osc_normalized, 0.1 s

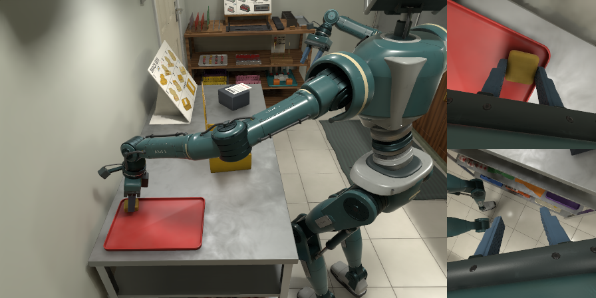R 505 -193 1019, -3 56 -83, 100 3 -2, 55. L 340 752 829, 10 22 -97, 92 -40 0, 42. Base. Camera -419 884 1533, 68 -44 -58, -56 -83 -4

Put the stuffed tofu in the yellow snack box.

[0.000, 0.000, 0.000, 0.000, 0.000, 0.000, 0.00, 0.000, 0.006, 0.001, 0.000, 0.000, 0.000, 0.29, 0.000, 0.000, 0.000]
